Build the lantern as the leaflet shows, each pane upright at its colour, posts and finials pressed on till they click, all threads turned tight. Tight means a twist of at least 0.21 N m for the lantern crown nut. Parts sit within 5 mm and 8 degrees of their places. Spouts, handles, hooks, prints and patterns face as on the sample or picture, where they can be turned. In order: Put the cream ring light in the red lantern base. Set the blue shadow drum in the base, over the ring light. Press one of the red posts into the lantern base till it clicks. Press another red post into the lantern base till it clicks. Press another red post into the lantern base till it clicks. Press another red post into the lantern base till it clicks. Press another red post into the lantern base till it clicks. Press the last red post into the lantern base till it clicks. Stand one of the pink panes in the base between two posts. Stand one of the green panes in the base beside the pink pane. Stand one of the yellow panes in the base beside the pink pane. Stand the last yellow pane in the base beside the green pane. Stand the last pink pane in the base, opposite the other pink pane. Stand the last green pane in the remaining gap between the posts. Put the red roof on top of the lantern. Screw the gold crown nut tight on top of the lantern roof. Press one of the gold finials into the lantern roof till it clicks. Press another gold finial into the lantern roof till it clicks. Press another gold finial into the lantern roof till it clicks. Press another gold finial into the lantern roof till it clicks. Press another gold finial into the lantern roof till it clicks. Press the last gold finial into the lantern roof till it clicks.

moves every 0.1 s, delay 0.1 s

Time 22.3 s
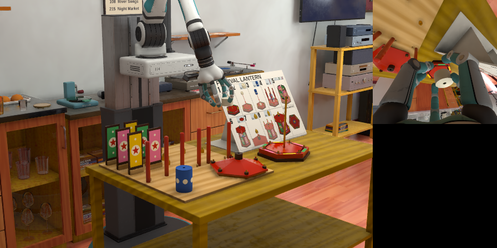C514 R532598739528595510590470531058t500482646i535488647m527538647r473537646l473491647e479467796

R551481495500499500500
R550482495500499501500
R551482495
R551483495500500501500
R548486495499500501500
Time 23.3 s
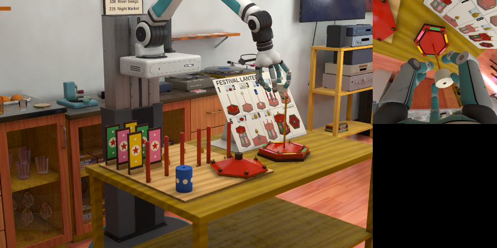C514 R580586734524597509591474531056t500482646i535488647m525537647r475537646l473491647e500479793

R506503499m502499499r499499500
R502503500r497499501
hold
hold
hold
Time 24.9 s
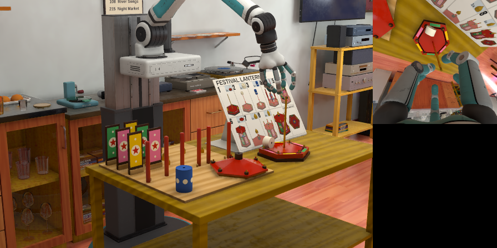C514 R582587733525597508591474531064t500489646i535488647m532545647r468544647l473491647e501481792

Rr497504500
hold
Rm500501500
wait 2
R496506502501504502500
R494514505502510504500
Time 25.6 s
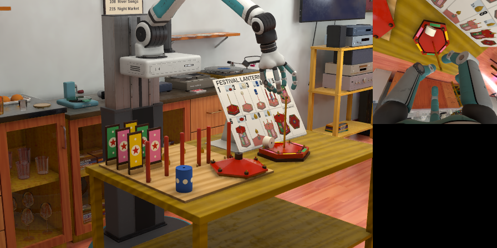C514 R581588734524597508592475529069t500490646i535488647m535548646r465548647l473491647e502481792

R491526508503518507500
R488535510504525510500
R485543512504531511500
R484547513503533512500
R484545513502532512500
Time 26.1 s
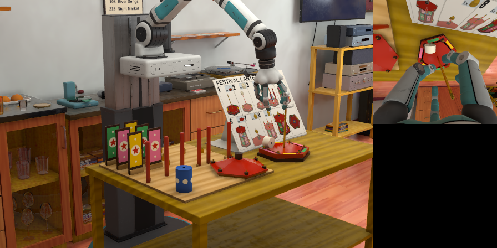C514 R575609739509599507598493480069t500490646i535488647m535548646r465548647l473491647e508487791

R486541512501530511500
R488534509500525509500
R491526507499520507500
R493518506499514505500
R494512504499509504500
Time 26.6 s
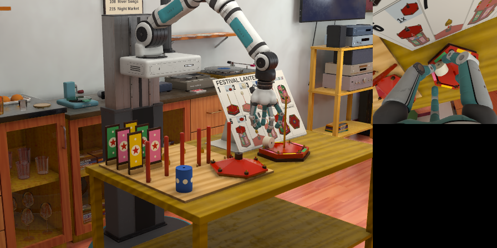C514 R569627744495600506580507441069t500490646i535488647m535548646r465548647l473491647e514496789

R495507502499506502500
R497504501500504501500
R498502501
hold
hold
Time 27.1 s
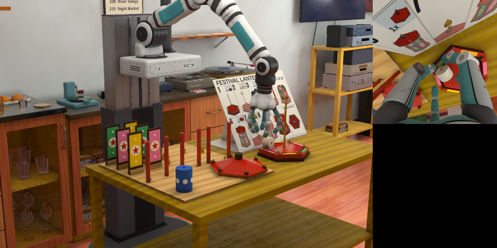C514 R568630745493600506576509436069t500490646i535488647m535548646r465548647l473491647e515497788

hold
R499505502
R500513503500501500500
R500517502
R500517500
R499513500
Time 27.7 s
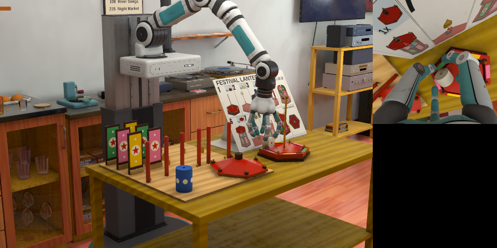C514 R569636745493600506575510435069t500490646i535488647m535548646r465548647l473491647e517502787

R498508500
R498503500
R499500500
hold
hold
Rm494492500r506491500
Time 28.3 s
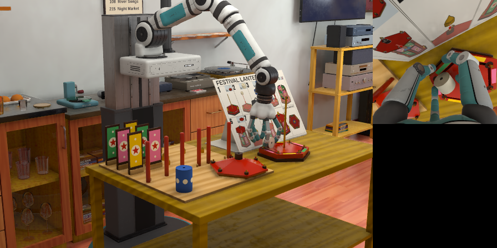C514 R569639745493600506575509435069t500490646i535488647m535548646r465548647l473491647e517504787

hold
Rm495492500r506491500
Rm495493500r504494500
hold
Rm498497500
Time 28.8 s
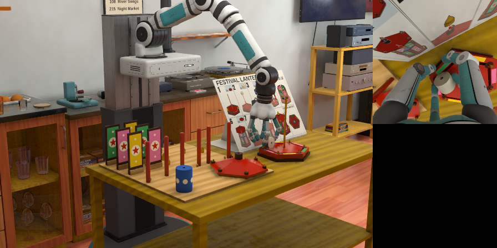C514 R569639745493600506575509435053t500490646i535488647m528538646r472537647l473491647e517504787

Rm497497500r503498499
Rm496497500r505498499
Rr506498498
Rm495498500r507499499
Rm494500500r507499499
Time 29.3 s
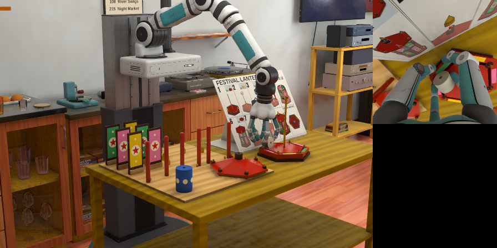C514 R569639745493600506575509435050t500490646i535488647m527535647r473536646l473491647e517504787

Rm493501500r507500500
Rm496497499r503496500
Rm493494498r504495501
Rm490492497r505495500
Rm489493497r508496500
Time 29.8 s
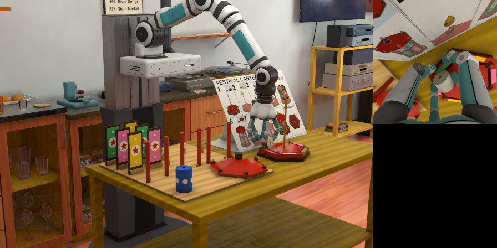C514 R569639745493600506575509435047t500490646i535488647m526532647r472533648l473491647e517504787

Rm488495497r511496498
Rm488498498r514496497
hold
hold
hold
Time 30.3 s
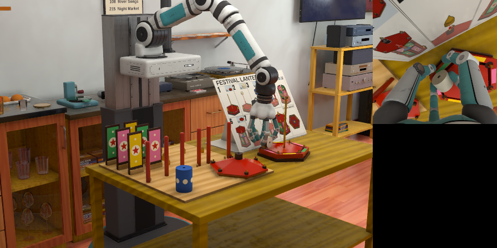C514 R569639745493600506575509435045t500490646i535488647m525530646r472532648l473491647e518504787

hold
R498494500
R498487500
R498477500
R497469501499501500500
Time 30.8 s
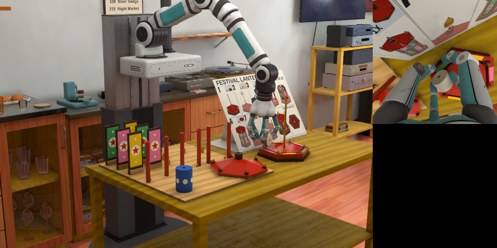C514 R568634745493600506575509435045t500490646i535488647m525530646r472532648l473491647e516500788

R491460501499509500500
R484454501499518499500
R474455498498528499500
R466462496498536500500
R460472493498539500500
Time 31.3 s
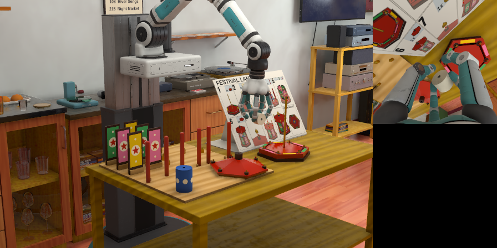C514 R558612745496600505543506410045t500490646i535488647m525530646r472532648l473491647e504482793

R457480490499540499500
R455488487499541499500
R453494487499541499500
R453499488499540499500
R453502490500540499500
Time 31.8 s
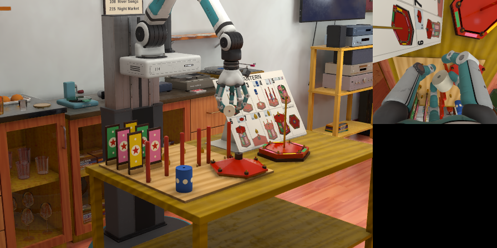C514 R534606738502600503467504406045t500490646i535488647m525530646r472532648l473491647e489472794

R455507494501541499500
R457512499501541499500
R460518508501540499500
R464523517501539499500
R471529526501536499500
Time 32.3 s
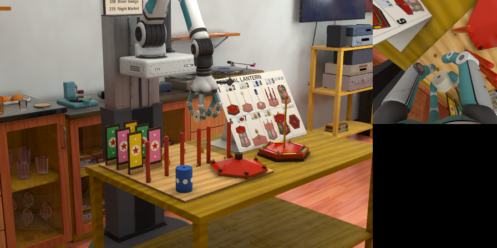C514 R511615740507600502411507456045t500490646i535488647m525530646r472532648l473491647e479470792

R478534531501532499500
R486536531501521499500
R492535527501510499500
R495531519500503500500
R497526510
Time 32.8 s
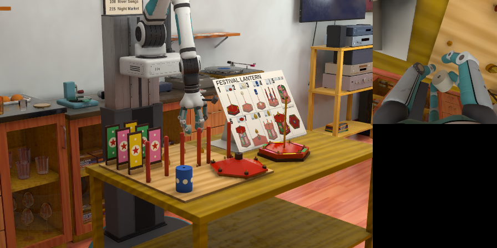C514 R504634754509600501401509489045t500490646i535488647m525530646r472532648l473491647e483476785

R498519505
R499513503500500500500
R499508501
R499505500
hold
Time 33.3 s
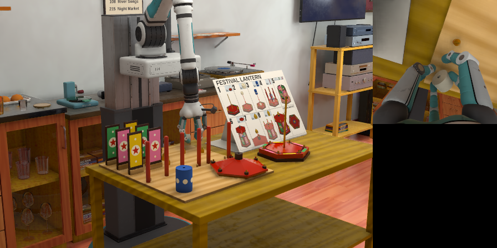C514 R504641756508600501401508489045t500490646i535488647m525530646r472532648l473491647e485481780

hold
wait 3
R500500501
hold
R500499501
hold
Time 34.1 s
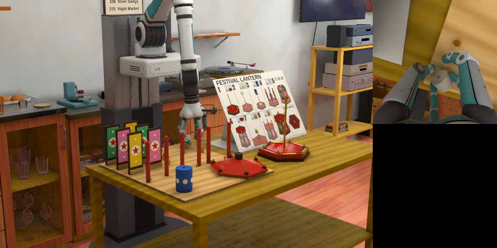C514 R505641756508600501401508489045t500490646i535488647m525530646r472532648l473491647e486481780

hold
R499502500
R499505500
R499505501
R499504501
hold
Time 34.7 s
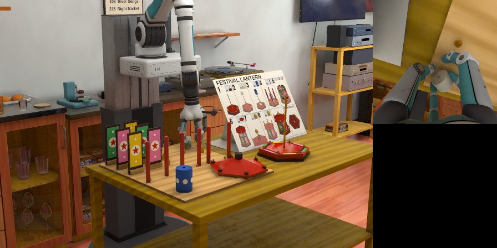C514 R505644756508600501401508489045t500490646i535488647m525530646r472532648l473491647e487483779

R499501500
hold
R499500501
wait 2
Rm505507500r494508500
Rm507510502r493510501
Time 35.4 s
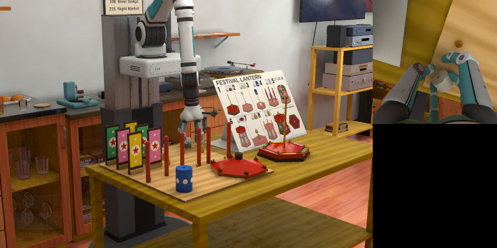C514 R505644756508600501401508489045t500490646i535488647m525530646r472532648l473491647e487483779

Rm507510502r492510501
Rm507510501r493511501
Rm505509500r496509499
Rm504508499r498507498
Rm503507499r499505498
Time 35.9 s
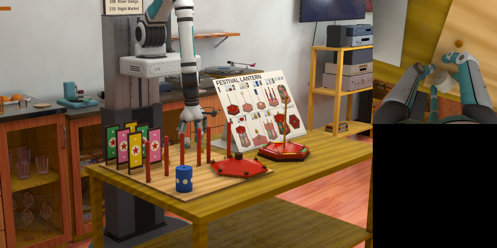C514 R505644756508600501401508489068t500490646i535488647m534545648r463547648l473491647e487483779

Rm502505499
hold
Rr500501500
hold
hold
R498499501500500498500
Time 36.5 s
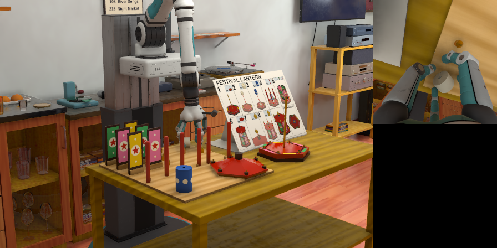C514 R505644756508600501401508489075t500490646i535488647m537551647r462551647l473491647e487483779

R498498501500500496500
R498497500501500495500
R498496500501500495500
R497496500501500494500
R497495500501500493500
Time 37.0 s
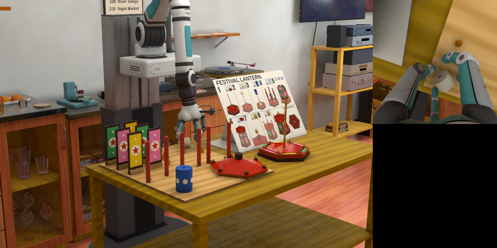C514 R504643756517598503402517489075t500490646i535488647m537551647r462551647l473491647e483482777

R497494500501500491500
R497494501501499488500
R496494500501499486500
R495493499501500485500
R494493500502500485500
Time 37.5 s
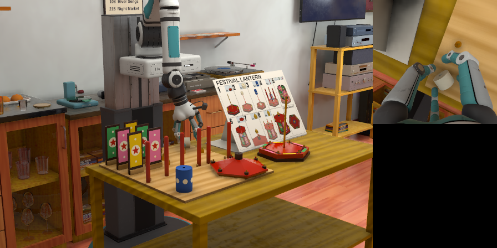C514 R503640756539592504409539489075t500490646i535488647m537551647r462551647l473491647e473482774

R494494501502499484500
R494495500502499484500
R494495500502500485500
R494496500502500485500
R494497500502500484500
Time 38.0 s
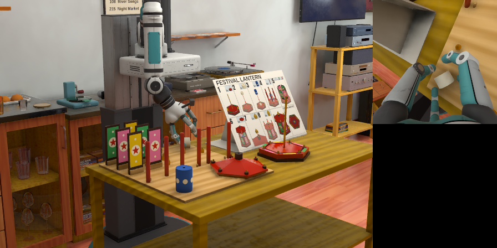C514 R501636755564576508424564491075t500490646i535488647m537551647r462551647l473491647e460488767

R493498501502500484500
R493499500502500485500
R494500501502499485500
R494500501502499484500
R494501500502500485500
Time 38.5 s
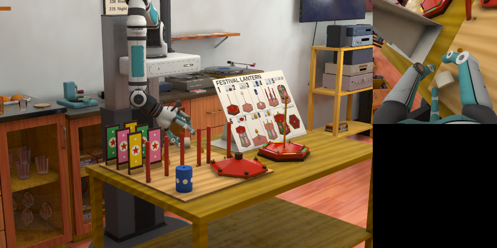C514 R498635755584554511447584493075t500490646i535488647m537551647r462551647l473491647e447501759

R494502500502500486500
R495502501501500488500
R496501501501500490500
R497500501501500492500
R498500500501500494500
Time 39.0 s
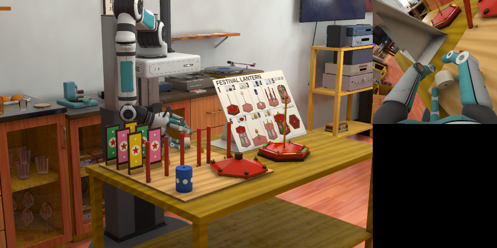C514 R496636755593534513466594496075t500490646i535488647m537551647r462551647l473491647e439513755

R499501501500500497500
R499500501500500498500
hold
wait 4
R501500501
hold
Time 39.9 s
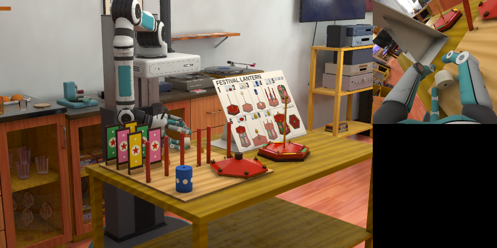C514 R496636755594531513470595496075t500490646i535488647m537551647r462551647l473491647e438515755

hold
hold
Rm493490500r507490500
hold
Rm493490500r507491500
Rm494492500r506492500
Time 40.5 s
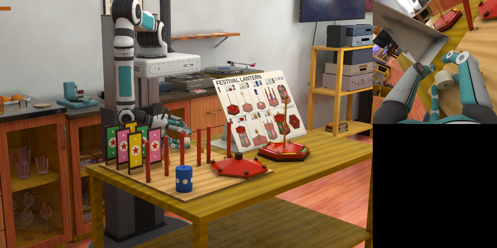C514 R496636755594531513469595496060t500490646i535488647m531542647r469543647l473491647e438515755

Rm494492500r506492500
Rm495493500r506493500
Rm495493499r506493499
Rm492492498r507493499
Rm490492497r509493498
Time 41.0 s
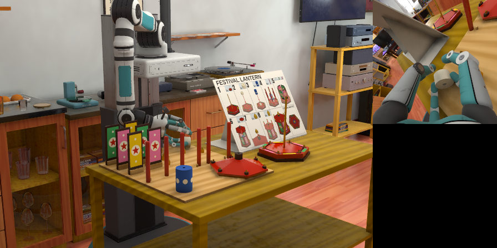C514 R496636755594531513469595496047t500490646i535488647m527533647r473534647l473491647e438515755

Rm488494497r511494497
Rm487497497r513495497
Rm489499497
R500498501
R501495501499498501500
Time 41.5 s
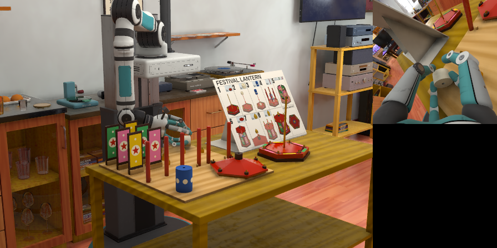C514 R496636755594531513469595496044t500490646i535488647m526530646r474531647l473491647e438515755

R502490500498496502500
R503485499498494504500
R504480498497492506500
R507477497496490507500
R509475497495489508500
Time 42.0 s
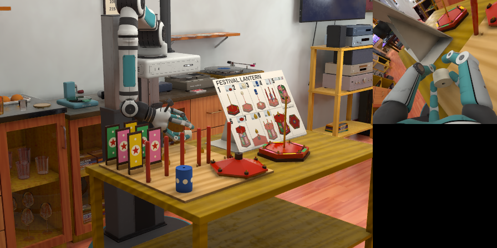C514 R498628754589540523462592487044t500490646i535488647m526530646r474531647l473491647e445503759

R510476497495488508500
R511477497495488508500
R512478497494488507500
R513479497494488507500
R513481496494488507500
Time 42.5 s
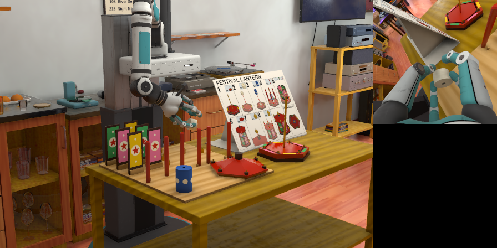C514 R504616752575556536454583468044t500490646i535488647m526530646r474531647l473491647e457487768

R514482496493488507500
R516483496493489507500
R517483496493489507500
R518483496492488507500
R519483496492489507500
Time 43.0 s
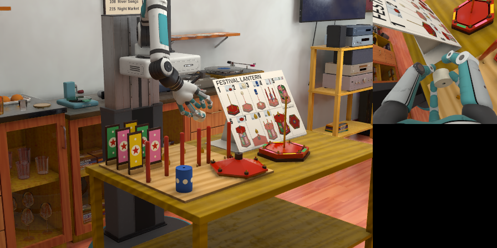C514 R513608750557570543453570447044t500490646i535488647m526530646r474531647l473491647e467478777

R520484496492489507500
R521485495492489506500
R523485495491489506500
R524485495491489506500
R525485496491490506500
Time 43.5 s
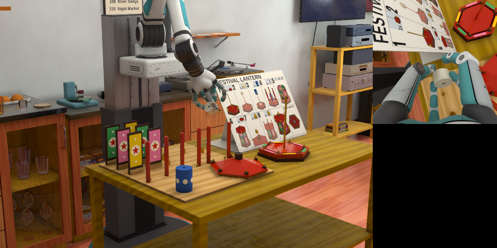C514 R525600747538583540459554427044t500490646i535488647m526530646r474531647l473491647e476473786

R527485495490490506500
R528485496490490505500
R529485497490490505500
R531486498489490505500
R532486499489490505500
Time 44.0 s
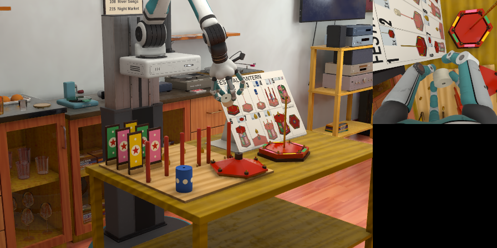C514 R541593744521593529470534411044t500490646i535488647m526530646r474531647l473491647e484470793

R533487499489491505500
R534488500489491504500
R535489501488491503500
R535489501488491503500
R536490502488491504500
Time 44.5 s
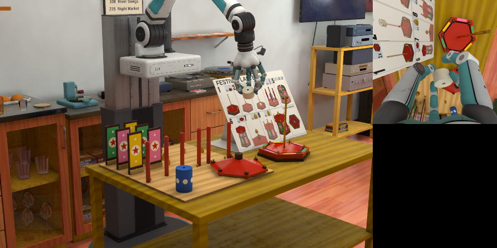C514 R560587743510599510484512402044t500490646i535488647m526530646r474531647l473491647e493471799

R536493503487492503500
R536495504487492502500
R535496505487492502500
R533499505487493502500
R530502504488494502500
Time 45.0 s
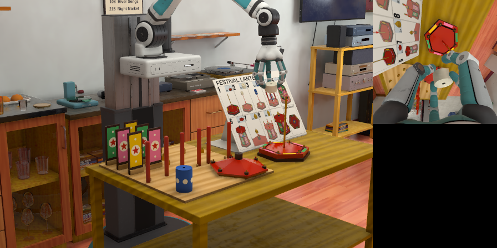C514 R580585745504599487500487401044t500490646i535488647m526530646r474531647l473491647e503475804

R523504503490495502500
R517505503492495501500
R511504502494496500500
R507503501496498500500
R504501501497499500500
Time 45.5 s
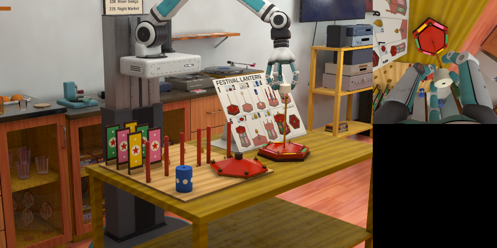C514 R590587746503596473508473404044t500490646i535488647m526530646r474530647l473491647e510479807

R501500500498499500500
R499500500
hold
hold
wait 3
R497498499
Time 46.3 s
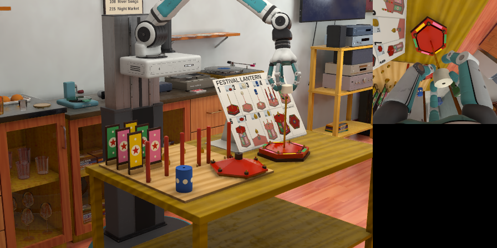C514 R591588746503596472509472404044t500490646i535488647m526530646r474530647l473491647e510479807

hold
hold
R498499500
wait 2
R498500500499500501500
R498501500498500502500
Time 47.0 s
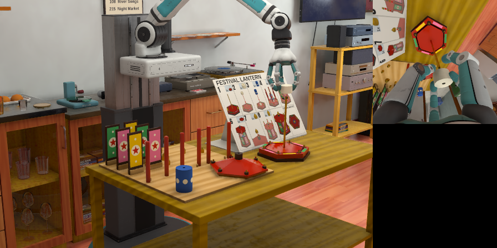C514 R590588745503596471509471405044t500490646i535488647m526530646r474530647l473491647e510479807

R499503500498500502500
R498505499498500501500
R498507500
R498507500
R499508500
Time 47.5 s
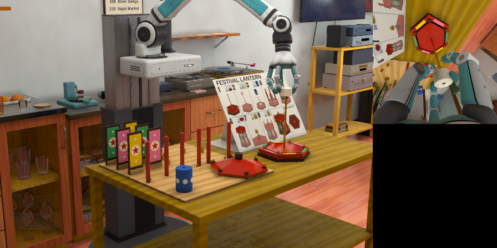C514 R590592745501595469510469405044t500490646i535488647m526530646r474530647l473491647e512481807

R498510500
R498517500
R498525500
R499537500
R499545500
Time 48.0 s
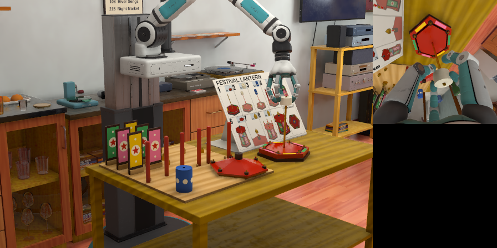C514 R590604745501595469509469405044t500490646i535488647m527530646r474530647l473491647e516486804

R498550501
R498551501
R498549500
R498545500
R498536500
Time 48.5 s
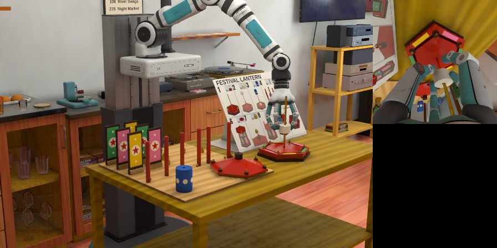C514 R590632745500595469509469405044t500490646i535488647m527531646r474530647l473491647e525502800

R498527501
R499518500
R499512500
R498505500
hold
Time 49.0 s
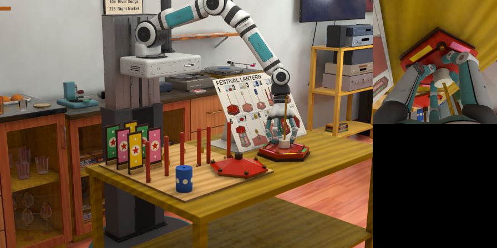C514 R590642745501595469509469405044t500490646i535489646m527531646r474530647l473491647e528508798

Ri501500501m495504501
Ri501500502m494506502
Rm502511501r495507500
R499500500m506511501r492510502
Ri501498501m508510501
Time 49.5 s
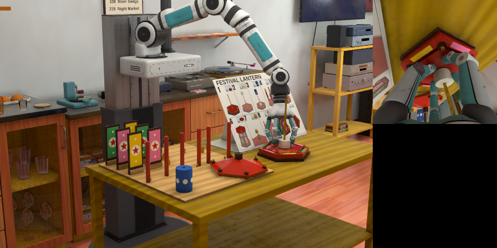C514 R590642745501595469509469405053t500490646i534489647m530540648r472534647l473491647e528508798

Rm510508500r492510501
Ri502497501m508506499r492510501
Ri503497500m506505498r493510500
Ri504497500m505506498r494509499
Ri505497500r495508498
